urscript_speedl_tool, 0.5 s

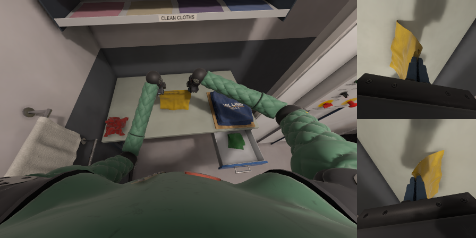R 84 657 667, -19 90 39, 9 41 -91, 3. L -121 656 648, 11 90 41, -9 -41 91, 2. Base. Head 0 58. Camera 1665, 0 85 52, 100 0 0

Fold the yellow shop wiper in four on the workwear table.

speedl(in_tool([0.011, -0.043, 0.076, -0.12, -0.01, 0.01]), a=5) # right
rq_move(255) # right
speedl(in_tool([0.012, 0.047, 0.077, 0.11, 0.00, -0.02]), a=5) # left
rq_move(255) # left
set_base([0.000, 0.000, 0.000])
set_head([0.00, 0.00])
